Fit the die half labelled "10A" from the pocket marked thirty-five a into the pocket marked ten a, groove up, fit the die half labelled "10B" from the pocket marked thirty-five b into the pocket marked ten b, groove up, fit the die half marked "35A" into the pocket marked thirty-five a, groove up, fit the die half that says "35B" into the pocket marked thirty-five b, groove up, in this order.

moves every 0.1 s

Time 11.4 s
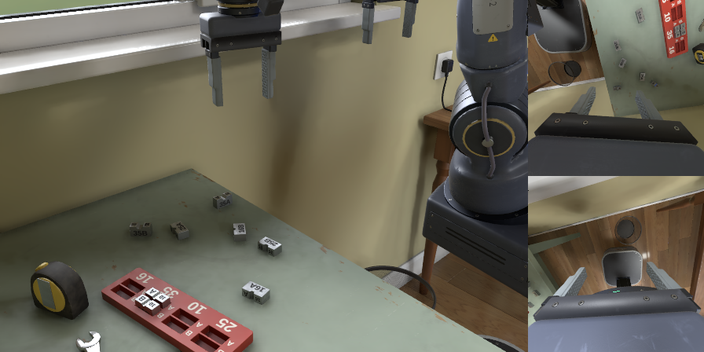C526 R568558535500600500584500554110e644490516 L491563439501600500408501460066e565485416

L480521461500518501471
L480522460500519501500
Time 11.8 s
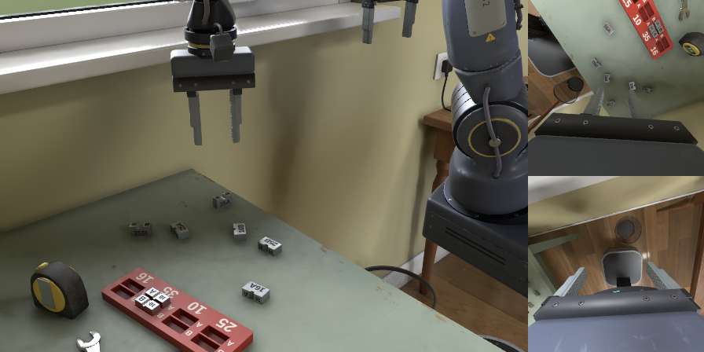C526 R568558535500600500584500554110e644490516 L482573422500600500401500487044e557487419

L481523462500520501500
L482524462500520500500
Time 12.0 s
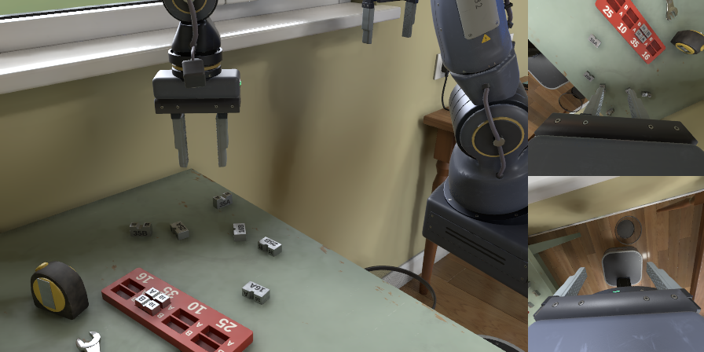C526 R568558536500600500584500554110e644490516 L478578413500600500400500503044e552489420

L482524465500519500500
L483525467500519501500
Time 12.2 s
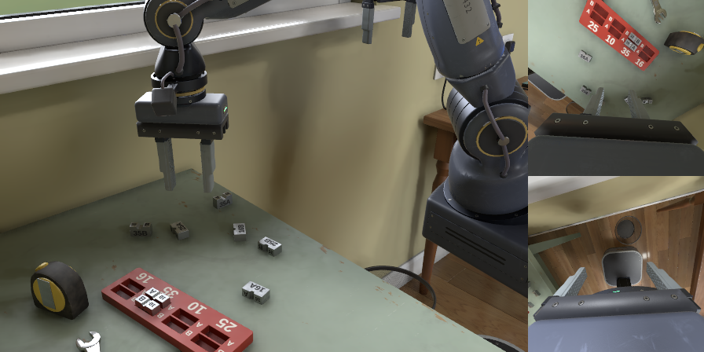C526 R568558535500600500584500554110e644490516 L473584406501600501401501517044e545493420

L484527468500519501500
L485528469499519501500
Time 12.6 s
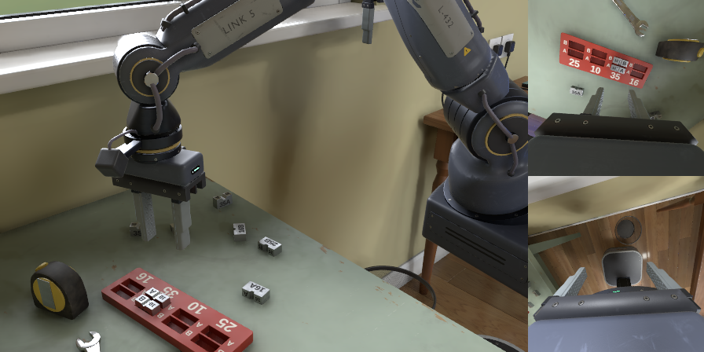C526 R568558535500600500584500554110e644490516 L467597393500600500410500544044e533501417

L491532481500517501500
L494529487500515500500
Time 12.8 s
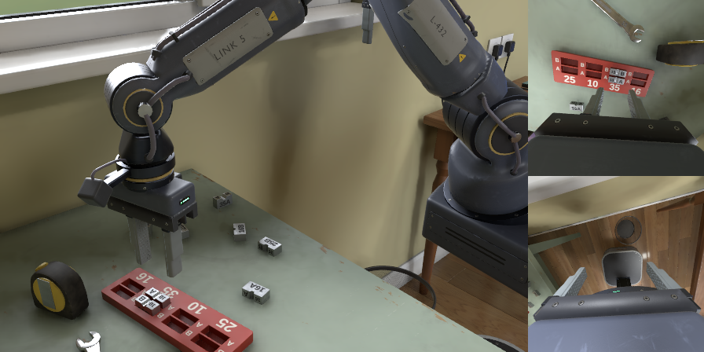C526 R568558535500600500584500554110e644490516 L465604389500600500417500555044e529506415

L498522494500511500500
L500512497
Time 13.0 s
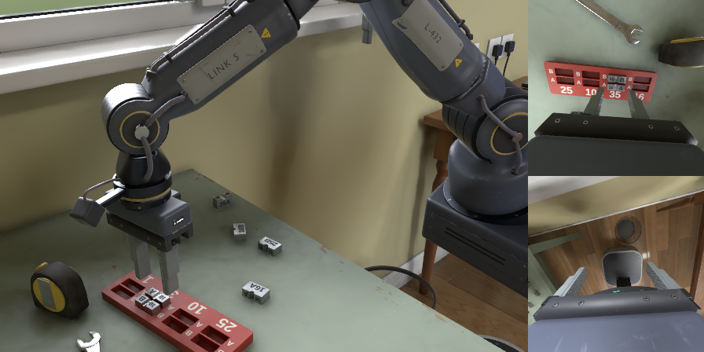C526 R568558535500600500584500554110e644490516 L464609388501600500421500561044e526509414

L501503499500502501500
hold
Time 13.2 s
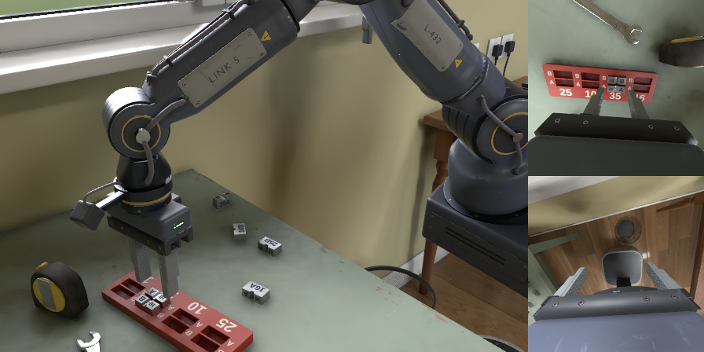C526 R568558536500600500584500554110e644490516 L464609388500600500421500562044e526510413

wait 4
L502498500
hold
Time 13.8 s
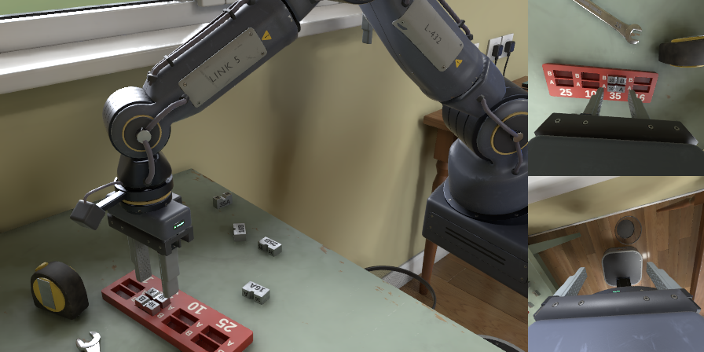C526 R568558535500600500584500554110e644490516 L464609388500600500421500561044e526509413

L502498500
hold
hold
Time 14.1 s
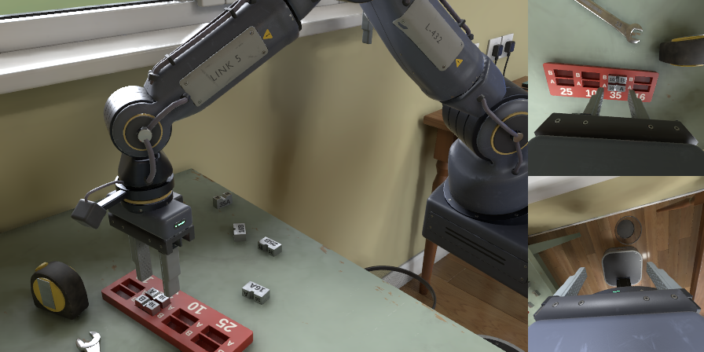C526 R568558536500600500584500554110e644490516 L464609388500600500421500561044e527509413

L500504499
L500510499
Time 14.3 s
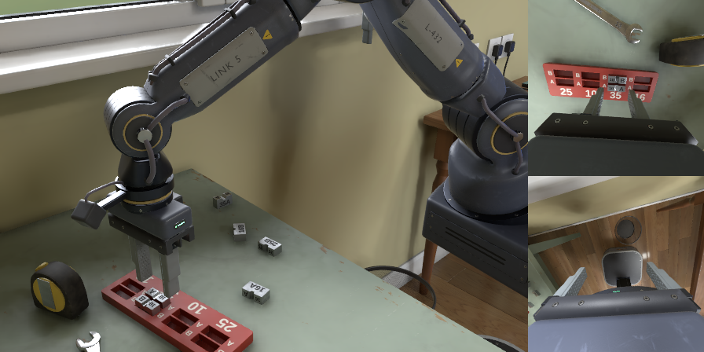C526 R568558536500600500584500554110e644490516 L464610388500600500421500561044e526510413

L501512500
L501510500
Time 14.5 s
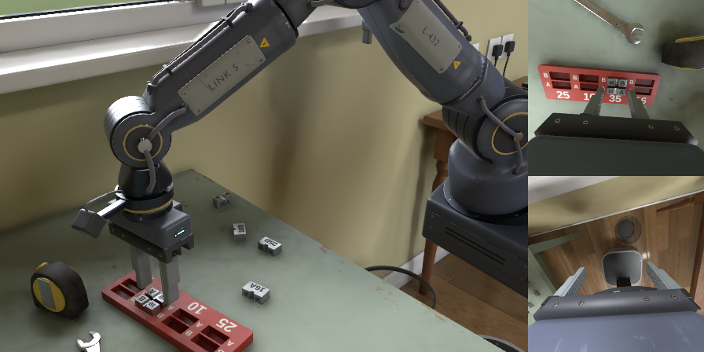C526 R568558535500600500584500554110e644490516 L464613388500600500421500561044e525511413

L501505500
L501501500
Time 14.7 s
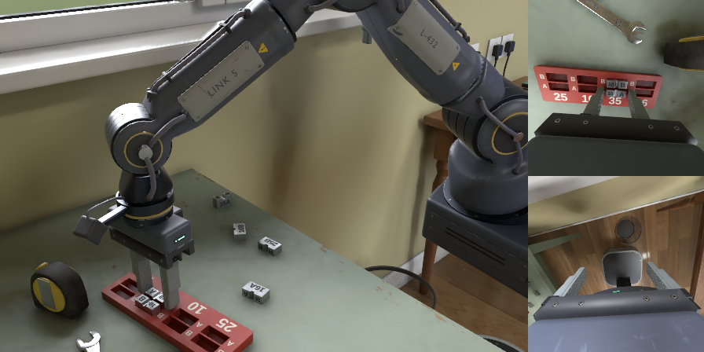C526 R568558535500600500584500554110e644490516 L464614388500600500421500561044e524512413

hold
L501499500500500500481
hold
L501500499
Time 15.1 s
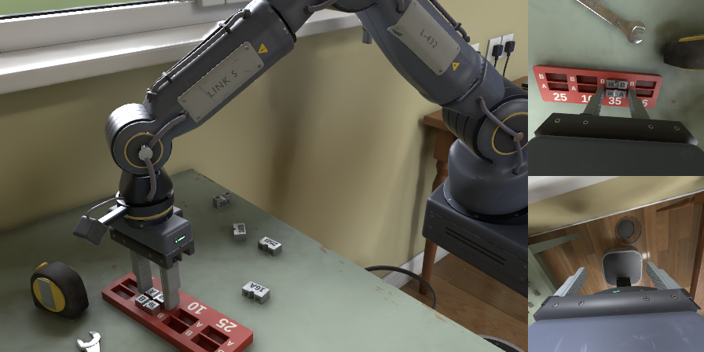C526 R568558536500600500584500554110e644490516 L464614388500600500421500561044e524512413

hold
hold
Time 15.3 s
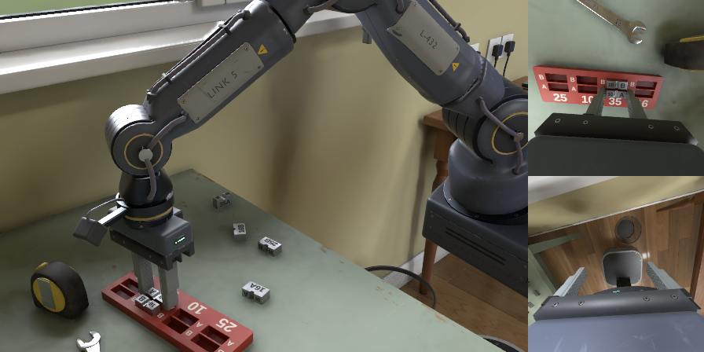C526 R568558536500600500584500554110e644490516 L464615388500600500421500561035e524512413

hold
hold
hold
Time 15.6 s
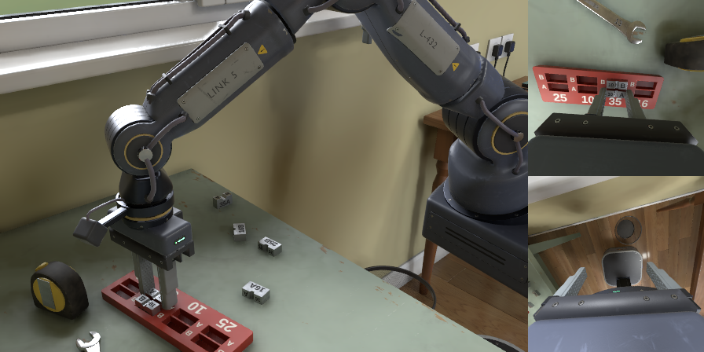C526 R568558536500600500584500554110e644490516 L464615388500600500421500561034e524512413

L502490500
L503482499
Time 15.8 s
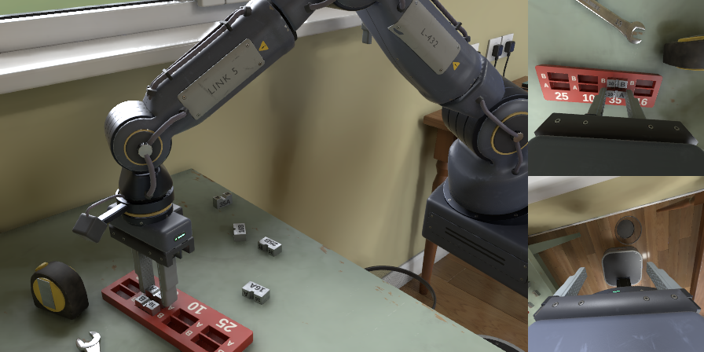C526 R568558535500600500584500554110e644490516 L464612388500600500421500561034e525511413

L507480495
L514482490
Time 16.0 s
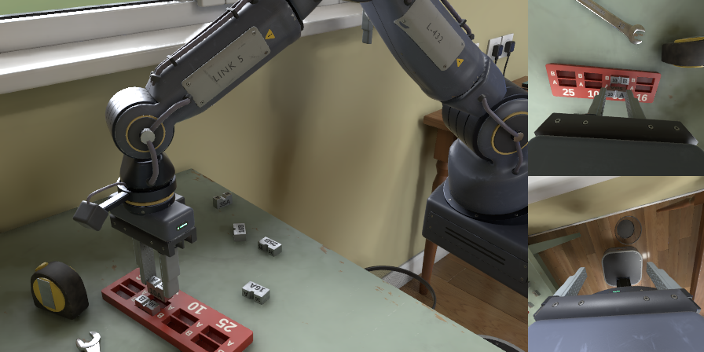C526 R568558536500600500584500554110e644490516 L466608387500600500421500561034e527509413

L521489484
L523497482
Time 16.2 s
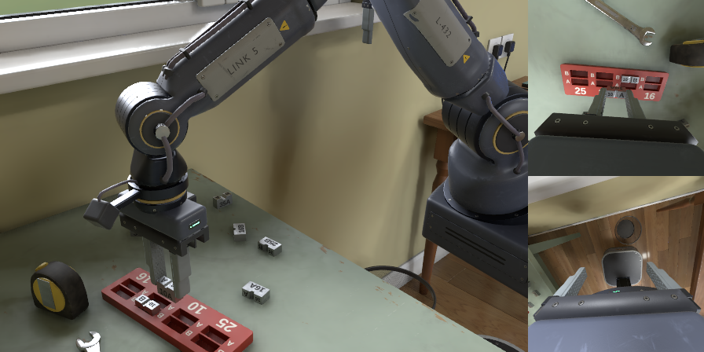C526 R568558535500600500584500554110e644490516 L471606383500600500421500561034e530506412

L518504486
L511506492
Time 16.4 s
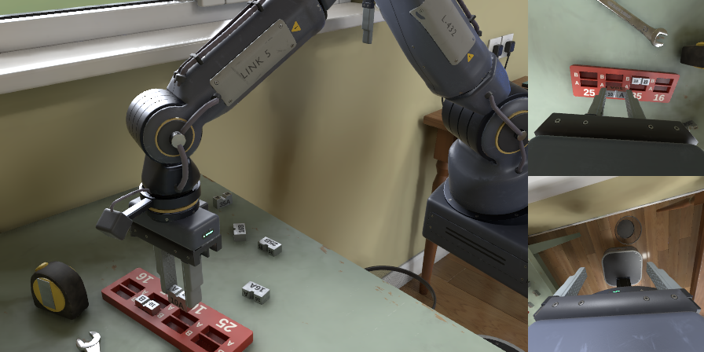C526 R568558535500600500584500554110e644490516 L474608380500600500421500561034e531505411

hold
L503500499
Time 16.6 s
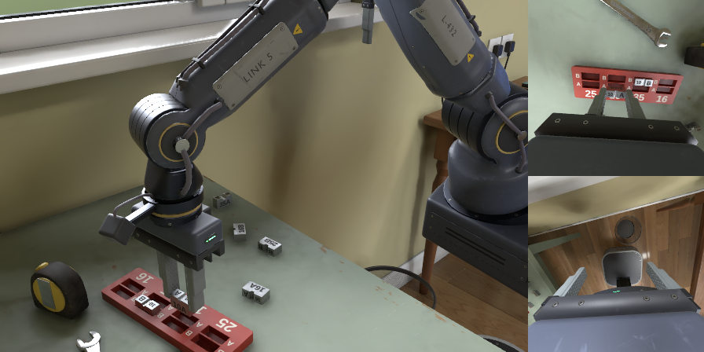C526 R568558536500600500584500554110e644490516 L474609380500600500421500561034e531505410

L502499500
hold
L501500500
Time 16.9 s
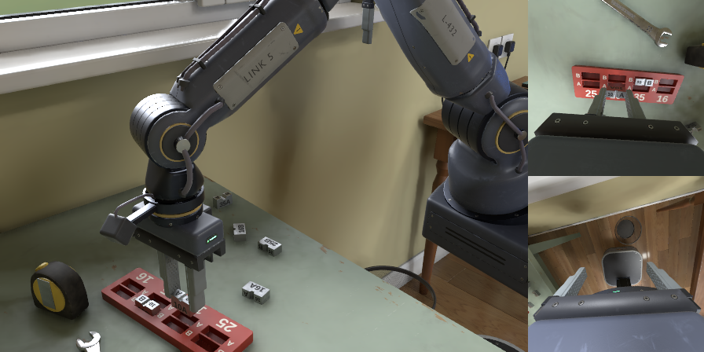C526 R568558536500600500584500554110e644490516 L475609380500600500421500561034e532505410

L501503500
L501506500
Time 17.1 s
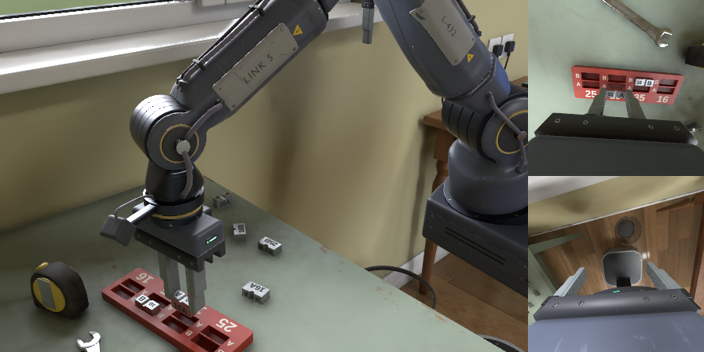C526 R568558536500600500584500554110e644490516 L475609380500600500421500561034e531506410

L501506500
L501504500499500501500
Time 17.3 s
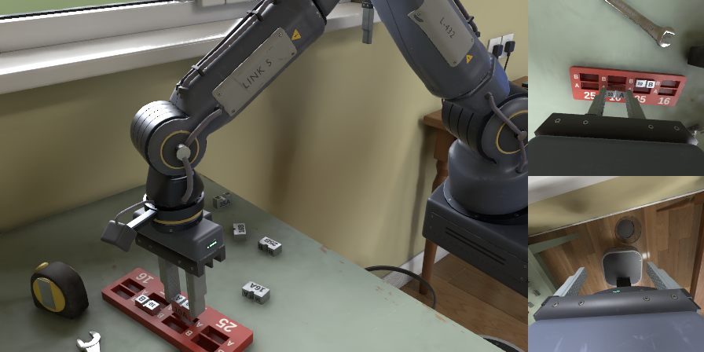C526 R568558535500600500584500554110e644490516 L475611380500600500421500561034e531506410

L502504500
L502504499500500500500
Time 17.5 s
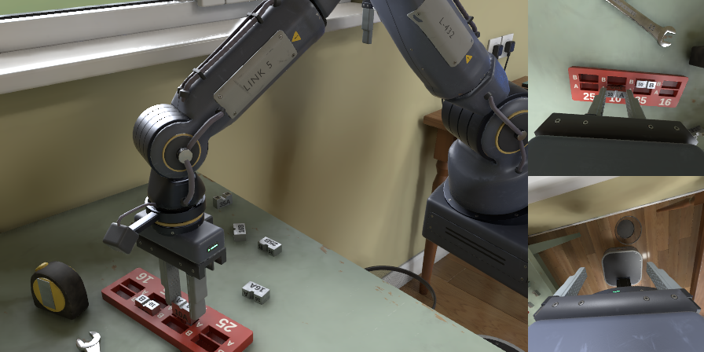C526 R568558536500600500584500554110e644490516 L475612380499600499421500561034e530506410

L501504499
L501504500
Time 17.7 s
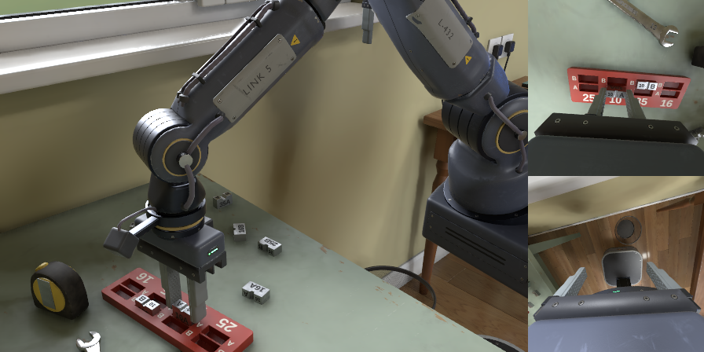C526 R568558536500600500584500554110e644490516 L475613380500600500421500561034e530507410

L501503500
L501502500
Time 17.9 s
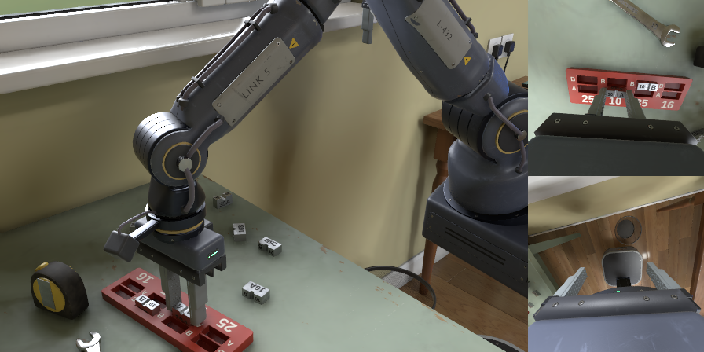C526 R568558535500600500584500554110e644490516 L475614380500600500421500561034e529508410

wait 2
L501500500500500500510
L501500500500500500509
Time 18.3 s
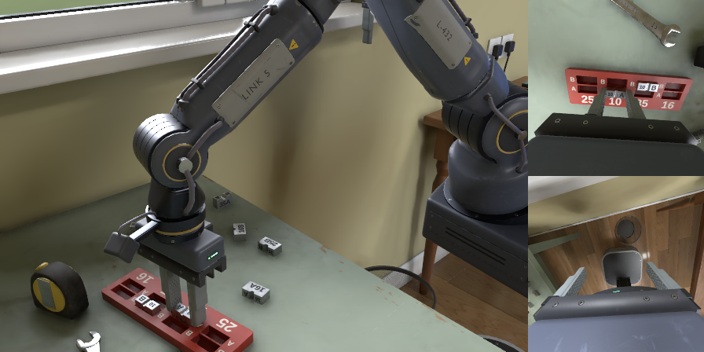C526 R568558536500600500584500554110e644490516 L475615380500600500421500561034e529508410

hold
hold
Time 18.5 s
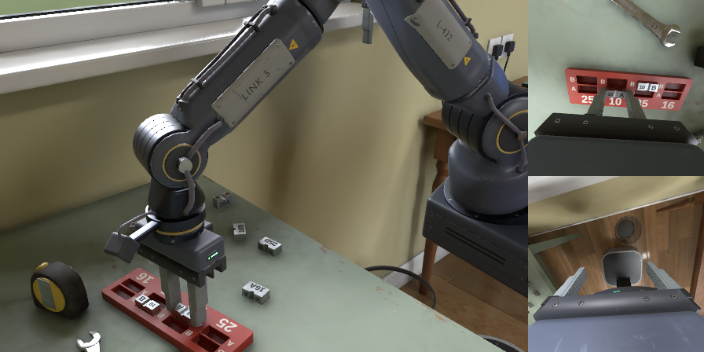C526 R568558535500600500584500554110e644490516 L475615380500600500421500561042e529508410

hold
hold
L502499499
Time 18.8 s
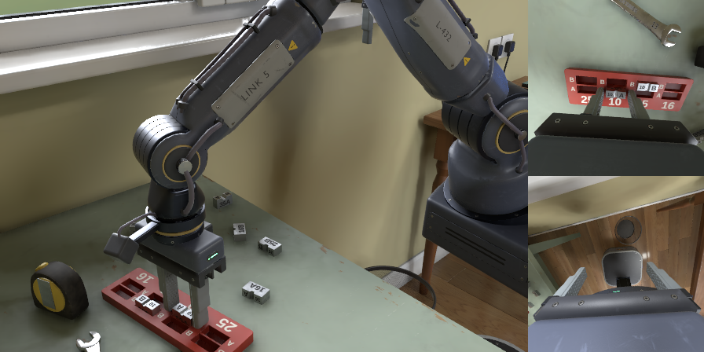C526 R568558535500600500584500554110e644490516 L475615380500600500421500561043e529508410

hold
hold
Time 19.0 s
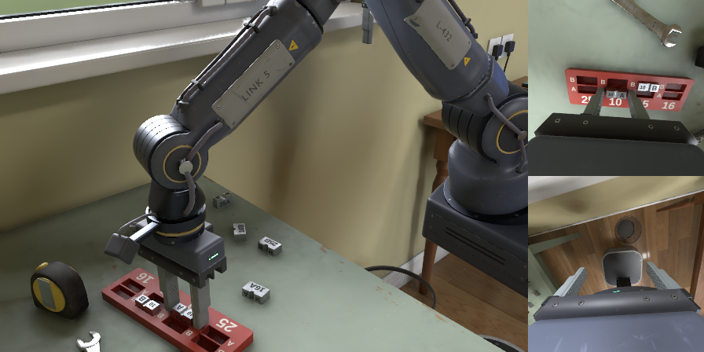C526 R568558535500600500584500554110e644490516 L475615380500600500421500561043e529508410

hold
L501492500
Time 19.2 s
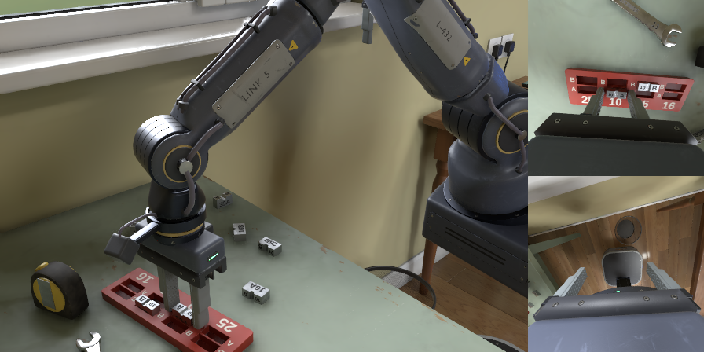C526 R568558535500600500584500554110e644490516 L475615380500600500421500561043e529508410

L500485500
L493480502
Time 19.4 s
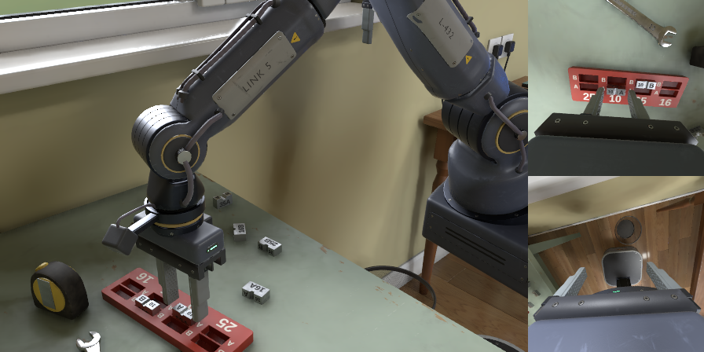C526 R568558536500600500584500554110e644490516 L474611380500600500421500561043e530507410

L485480504
L476489507
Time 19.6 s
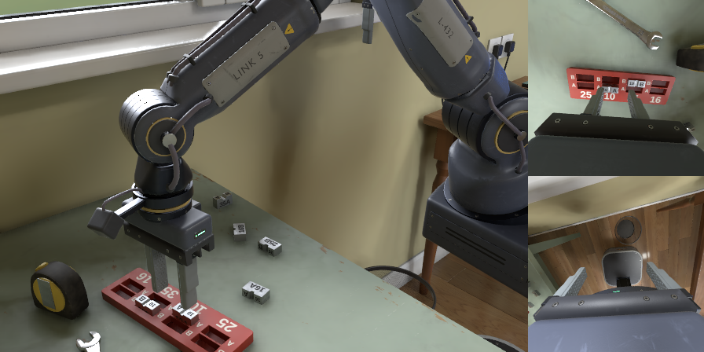C526 R568558536500600500584500554110e644490516 L470607381500600500421500561043e530506411

L470498509
L477504507
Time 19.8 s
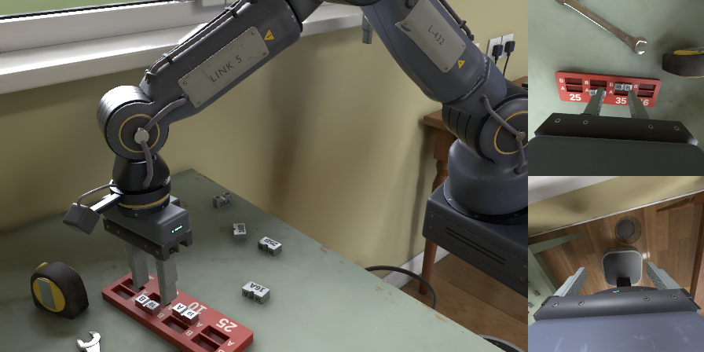C526 R568558536500600500584500554110e644490516 L463608383500600500421500561043e527510411

L487506504
L496504501
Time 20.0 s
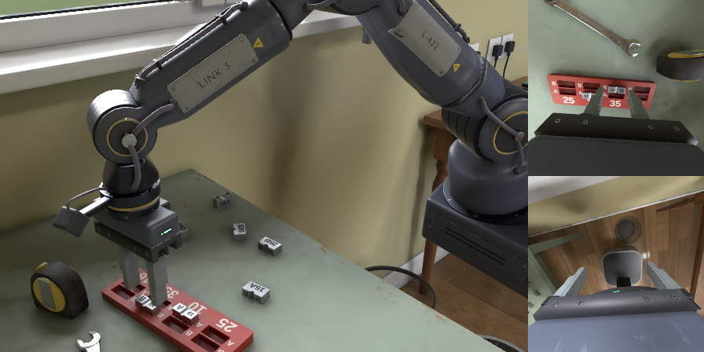C526 R568558535500600500584500554110e644490516 L461609384500600500421500561043e524512411

hold
hold
hold
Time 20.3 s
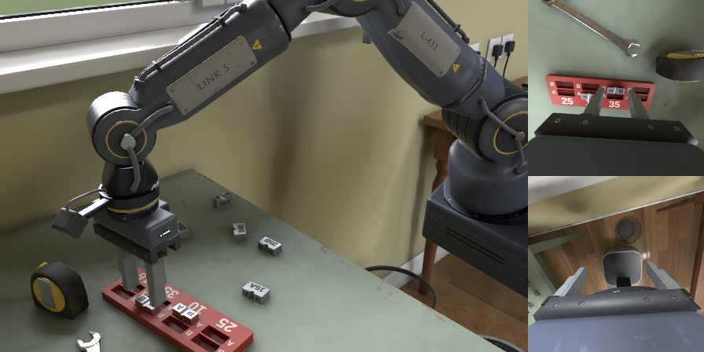C526 R568558535500600500584500554110e644490516 L461609384500600500421500561043e524513411

L501504500
L501509500500499500500
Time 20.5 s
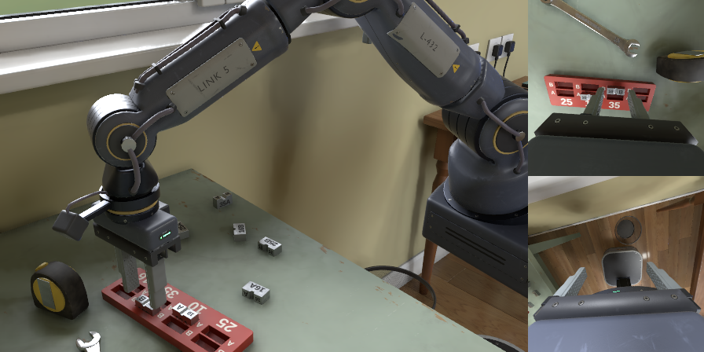C526 R568558536500600500584500554110e644490516 L461611384500600500421500561043e524513411

L501511499
L501510499
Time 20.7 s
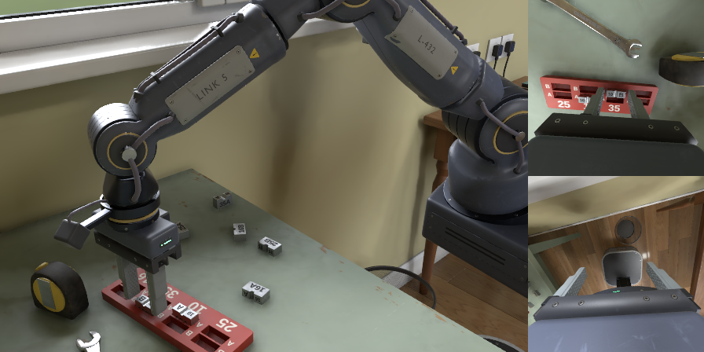C526 R568558536500600500584500554110e644490516 L461613383500600500421500561043e523514411

L501506500
hold
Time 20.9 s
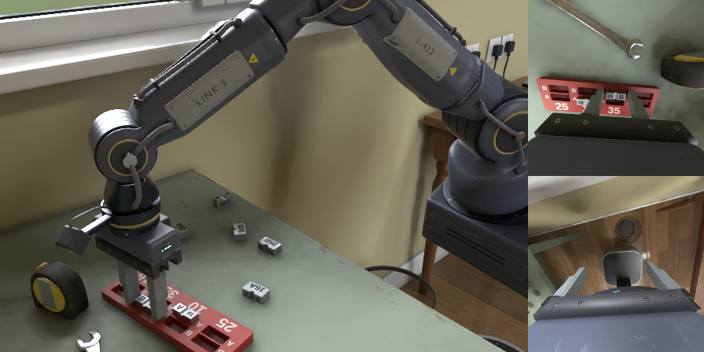C526 R568558536500600500584500554110e644490516 L461615384500600500421500561043e522515411

hold
L501499500500500500481
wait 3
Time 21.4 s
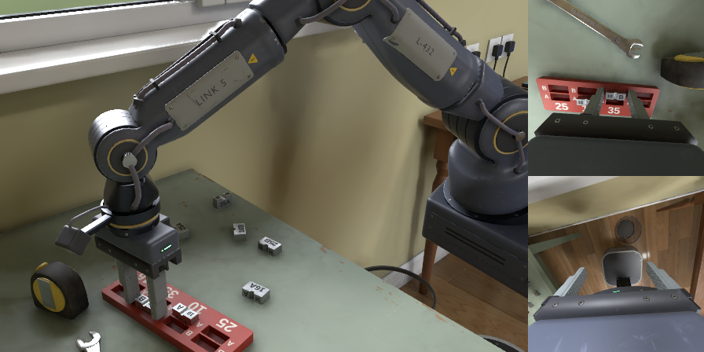C526 R568558536500600500584500554110e644490516 L461615384500600500421500561042e522515411

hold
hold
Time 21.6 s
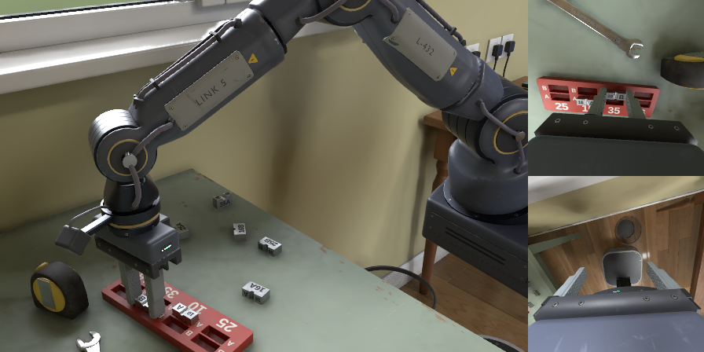C526 R568558536500600500584500554110e644490516 L461615384500600500421500561034e522515411

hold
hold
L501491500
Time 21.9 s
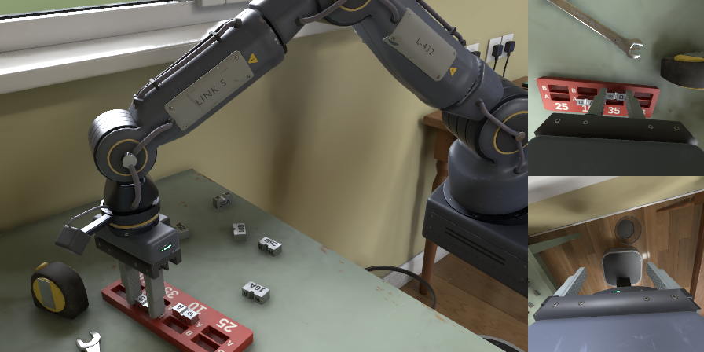C526 R568558535500600500584500554110e644490516 L461614384501600500421501561034e522515411

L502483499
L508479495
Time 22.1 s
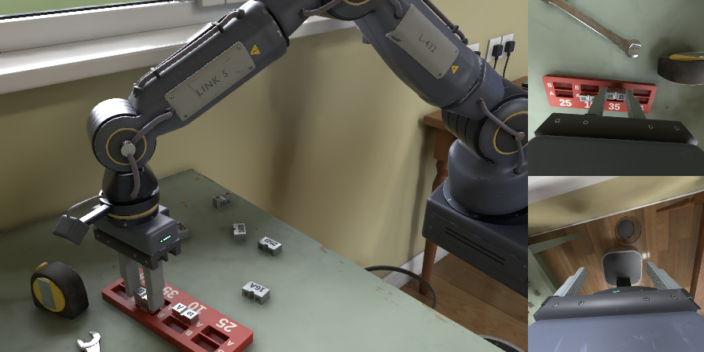C526 R568558536500600500584500554110e644490516 L461610383500600500421500561035e523514411

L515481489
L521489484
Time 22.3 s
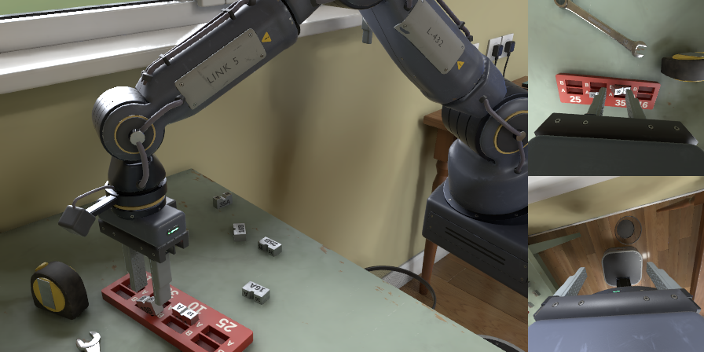C526 R568558536500600500584500554110e644490516 L465606380500600500421500561035e526511411

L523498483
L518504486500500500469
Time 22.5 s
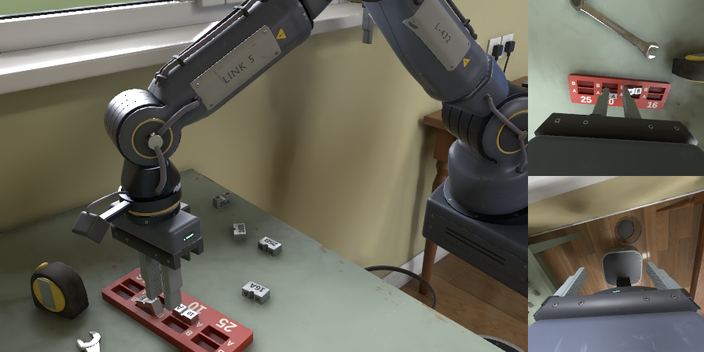C526 R568558535500600500584500554110e644490516 L468607378500600500421500561024e529509409

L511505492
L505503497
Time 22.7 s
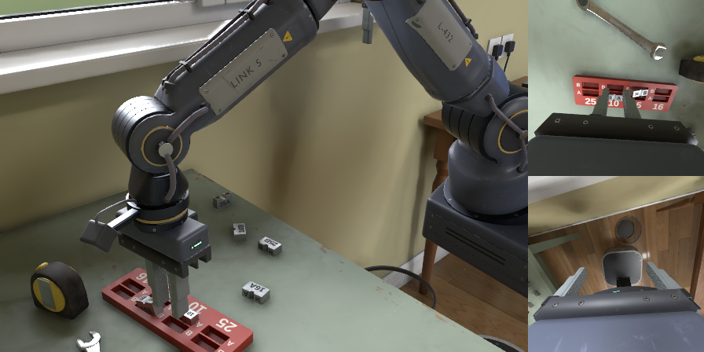C526 R568558535500600500584500554110e644490516 L471608376500600500421500561024e529508409

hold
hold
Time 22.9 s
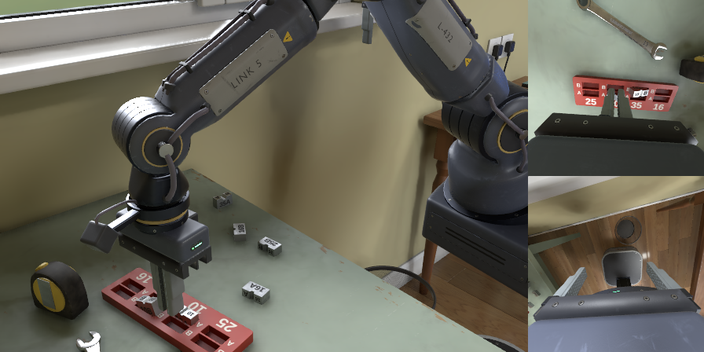C526 R568558536500600500584500554110e644490516 L471608376500600500421500561000e529508409

hold
L501497500500500500540
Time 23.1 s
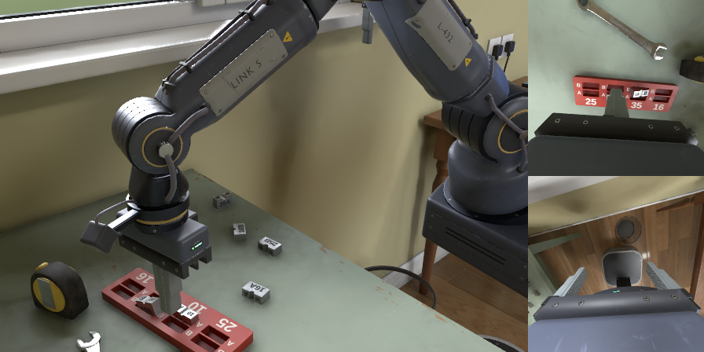C526 R568558536500600500584500554110e644490516 L471608376500600500421500561000e529508409

L500494501500500500540
L496490504497500497540
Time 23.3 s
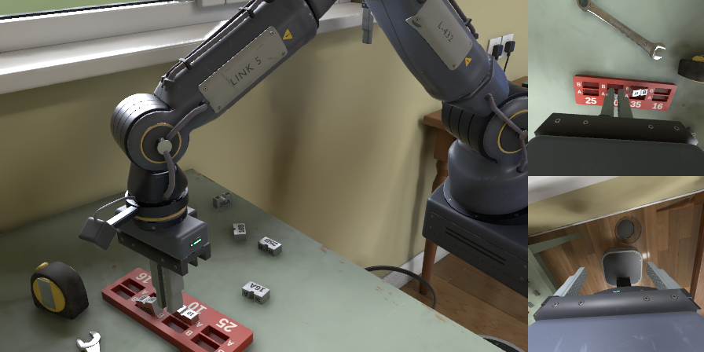C526 R568558535500600500584500554110e644490516 L471607376501600499421501561014e529508409

L491489508494500493535
L484492514492500490500
